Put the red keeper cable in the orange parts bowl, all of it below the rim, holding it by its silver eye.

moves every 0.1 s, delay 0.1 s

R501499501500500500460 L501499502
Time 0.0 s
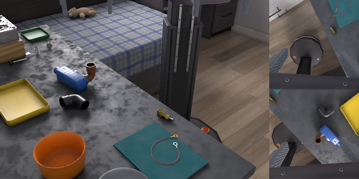C534 R470571446500600500400500490110e454487519 L553563422500600500401500490110e602480493

R502500500499500499460
R505503499497500497460 L502499502
R508507496495500494500 L503499502
R512511492492499490500 L504499503
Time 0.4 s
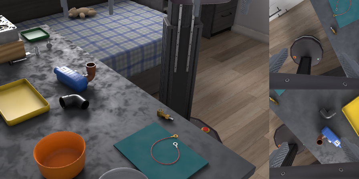C534 R471572444505600496401505490099e451490521 L554563423500600500401500490110e602480493

R518515486488499486460 L505500504
R524518481485499483460 L505500504
R527520478483499481460 L506499505
R529520477483499481472e480542509 L508499505
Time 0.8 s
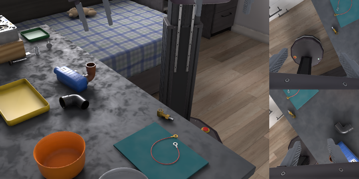C534 R480581436529593476405526485041e439508526 L556563424500600500401500490110e604479494

R531519476485499483500 L509499506
R531519475486499485500 L510500506
R530520474488499488500 L510500506
R528520474490499491500 L510499506
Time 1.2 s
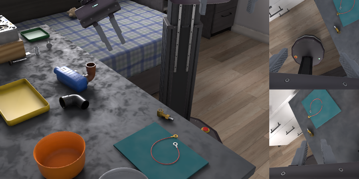C534 R494589424550577460413544476028e434521523 L559563426500600500401500490110e607477495

R527521475494499494500 L510499506
R527522476497500498500 L510500507
R526523476499500502500 L511499507
R525523476502499505500 L511499507
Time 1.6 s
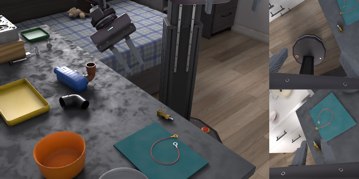C534 R506600413554572456416546473028e432542509 L563563428500600500401500490110e610475498

R524523477505499508500 L511499508
R525524478507499510500 L511499507
R524524480509499513500e536530443 L511499507
R523524482511499514500e539513443 L511499507
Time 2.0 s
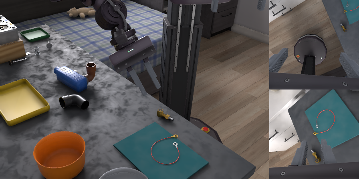C534 R516611403543583465410536475028e445565487 L567563431500600500401500490110e613474500

R520523483511499515500e540499446 L510499507
R518524484511499516500e542489449 L509500507
R515523486511499516500e545484453 L509499506
R513523488511499515500e547482459 L509499506
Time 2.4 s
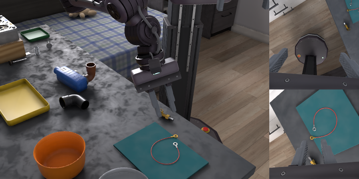C534 R524622395523596482404519478028e463561465 L571563433500600500401500490110e616472502

R511523491511499514500e548479465 L507499506
R508522493510499513500e549481471 L507500505
R505519495507500510500e543486478 L506500504
R504516497505500507500e534493487 L505499504
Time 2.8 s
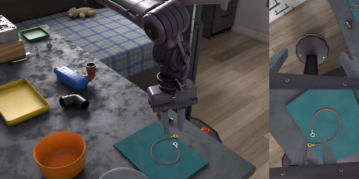C534 R527632391505600497402504479028e482554452 L574563434500600500401500490110e618472504

R502511499503499505500e526498492 L503499504
R501507501502499503500e518498495 L502499503
R500504502
hold
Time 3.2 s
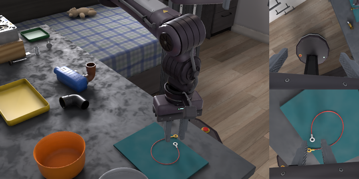C534 R528636390500600500403500478028e488553450 L575563435500600500401500490110e619471504

hold
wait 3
R501499502 L501500502
R502498503 L502499503
hold
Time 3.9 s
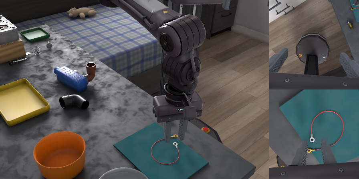C534 R528636391500600500402500478028e488553450 L575563435500600500401500490110e619471505

hold
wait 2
R501500502
R502502502
R502504501e507498498
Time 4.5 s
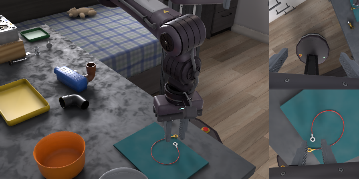C534 R528636391500600500402500478028e488553450 L575563435500600500401500490110e619471505

R502504501e507497498
R502504501e507496497
R501505501
R501504501
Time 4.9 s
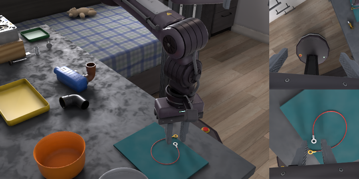C534 R529638391500600500403500478028e489551450 L575563435500600500401500490110e619472505

R501504501
R501504501e507497498
R501503502e506495498
R501502502e505497499
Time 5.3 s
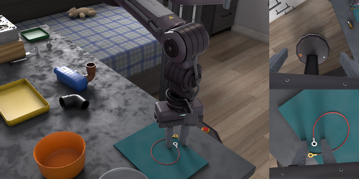C534 R529640390500600500402500478028e490550449 L575563435500600500401500490110e619471505

R500504502e506500498
R500499502e504502499
hold
hold
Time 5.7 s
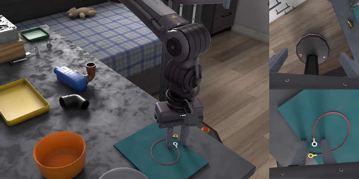C534 R529640390500600500402500478028e490550449 L575563435500600500401500490110e619471505

hold
hold
hold
R501499502500500500479
